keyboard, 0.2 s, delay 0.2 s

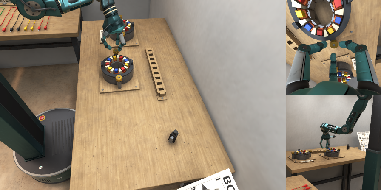R -109 554 744, 0 100 0, -73 0 68, 39, tips 0 -28 153, 24 14 153, -24 14 152. Base. Camera 665, 4 78 62, 100 -5 0

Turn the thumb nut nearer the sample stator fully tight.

> w1
